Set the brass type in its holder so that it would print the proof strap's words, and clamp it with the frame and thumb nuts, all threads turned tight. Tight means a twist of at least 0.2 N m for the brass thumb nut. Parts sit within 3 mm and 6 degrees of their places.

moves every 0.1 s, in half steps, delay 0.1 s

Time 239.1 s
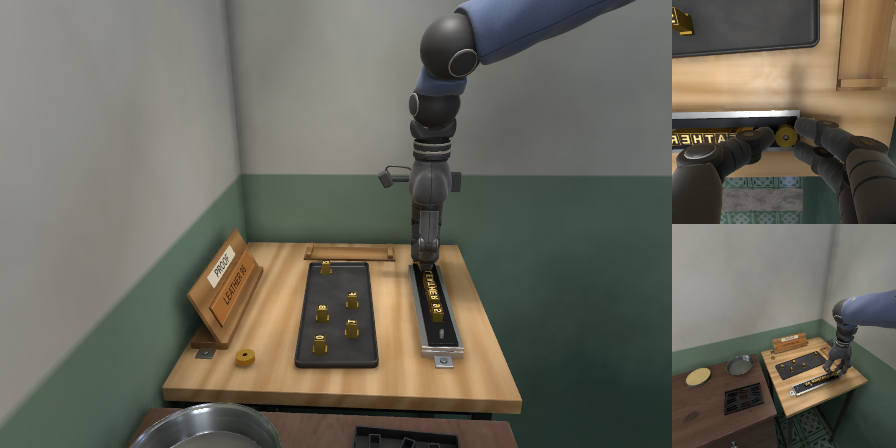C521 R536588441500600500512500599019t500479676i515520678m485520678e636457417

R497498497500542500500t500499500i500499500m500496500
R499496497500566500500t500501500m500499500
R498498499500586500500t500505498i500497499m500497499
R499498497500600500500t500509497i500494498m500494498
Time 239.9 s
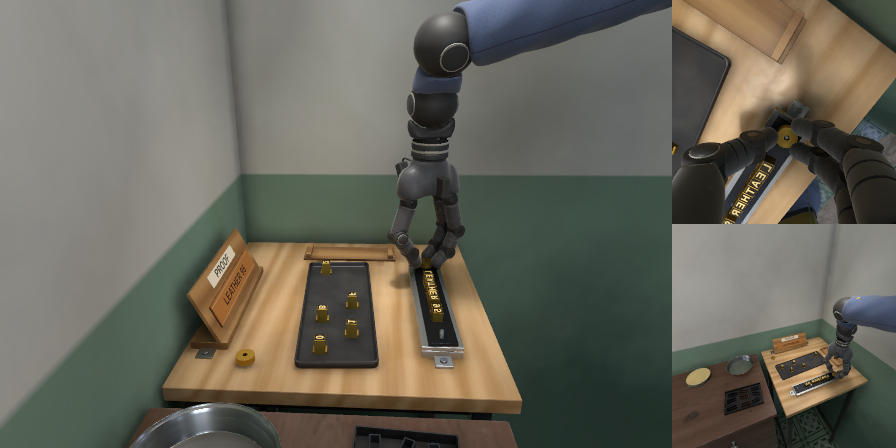C521 R535588441500600500595500533013t500482676i515517677m485518678e639469424

R501496498500600500500
R501496498500600500500
R503496499500600500500e498528510
R503496499501600498500
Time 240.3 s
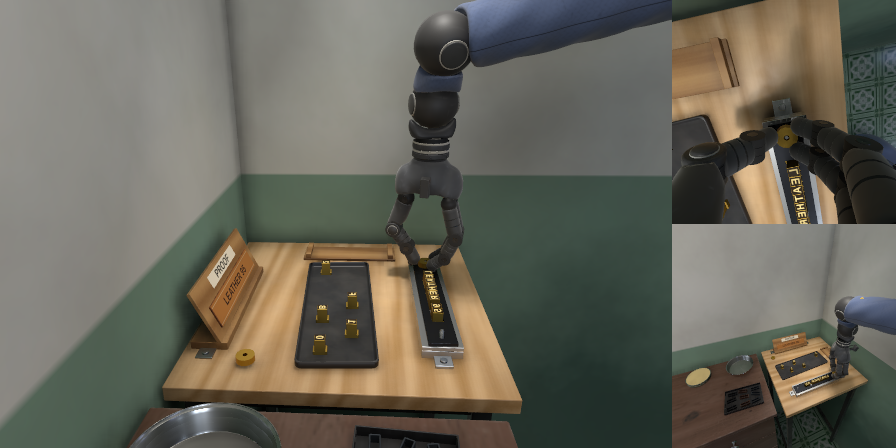C521 R536588442499600500592500460013t500482676i515517677m485518678e641475426

R501496498501600498500
R501496498500600500500e499526508
R501496498500598500500
R503496497500598500500
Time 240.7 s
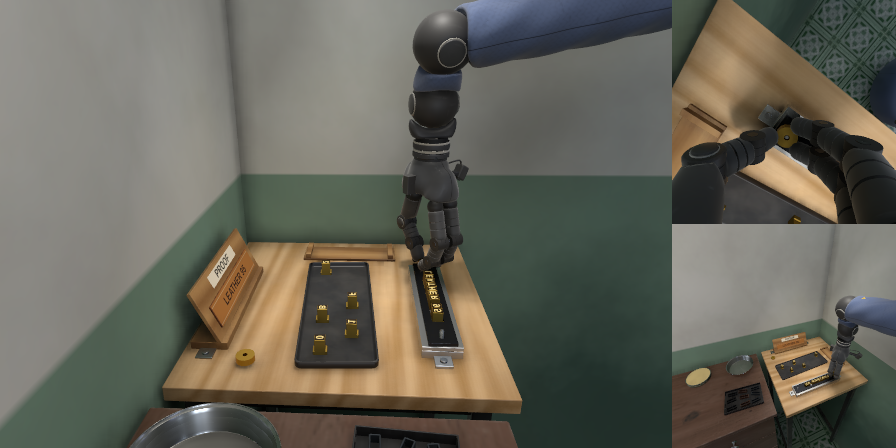C521 R536588442500600500533500405013t500482676i515517677m485517677e642480429

R502498496500600500500
R502496496500600500500e498522505
R502496496500600500500
R502496496500600500500
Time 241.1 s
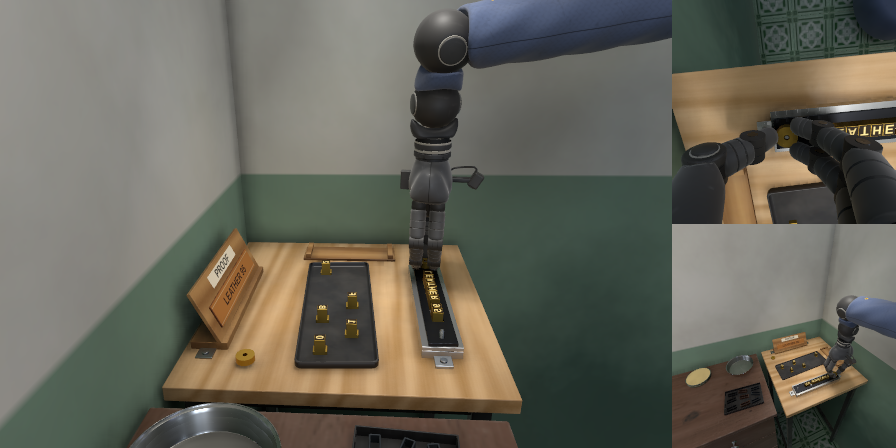C521 R537588442500600500460500408013t500482676i515516677m485517677e644485430

R500496496500600500500e496522505
R500496496500600500500i500496499
R500496496500596500500
R500498496500592500500t500508497e497508501
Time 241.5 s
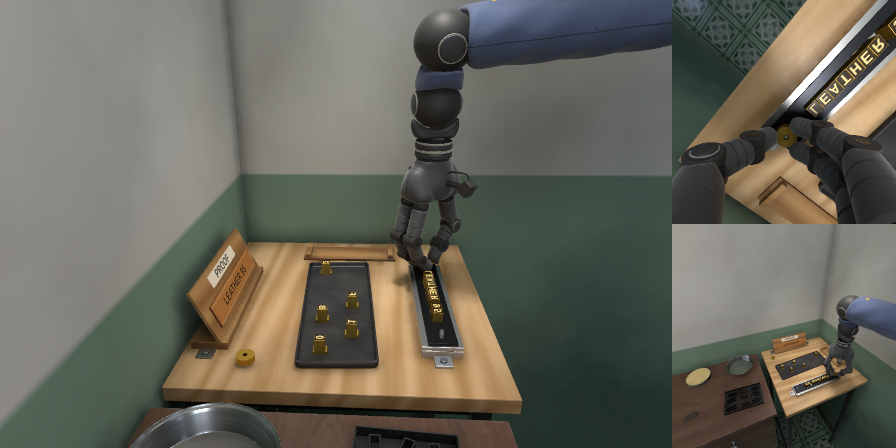C521 R537588442500600500409500458013t500481676i515516677m485517677e644489431

R500498496500590500500e496498498
R499496497500588500500
R500496500500474500500
hold
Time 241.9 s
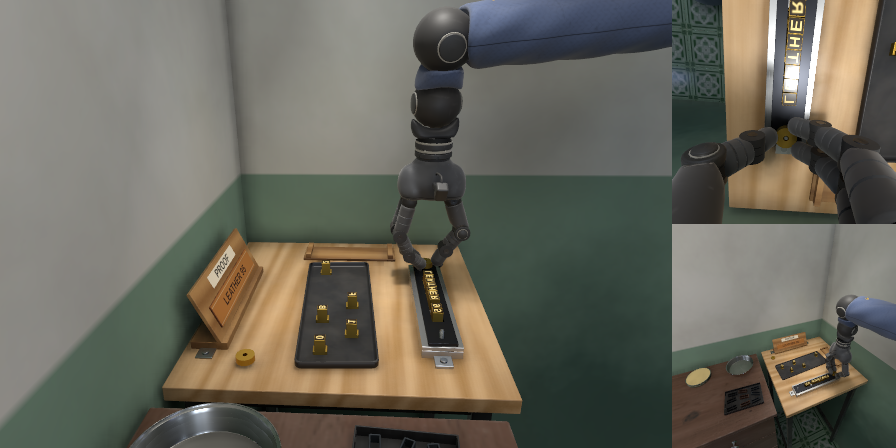C521 R537587441500600500400500506013t500481676i515513677m485519678e644489431

hold
hold
hold
R501496498500500500500
hold
